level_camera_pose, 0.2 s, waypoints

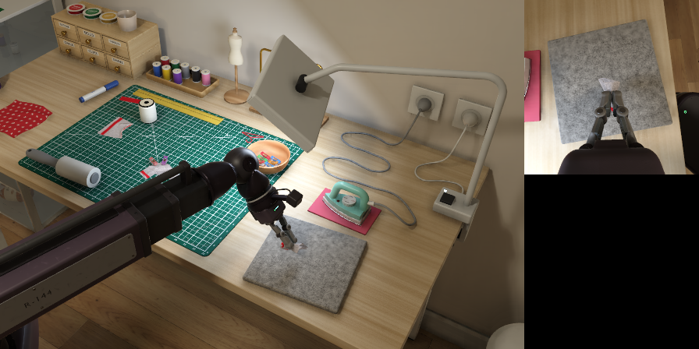R 61 886 815, 52 79 -33, -55 2 -83, 2. Camera 943, 0 65 76, 100 0 0
R515722454552579467445502417002

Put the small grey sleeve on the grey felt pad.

R523723449548582470447500415000
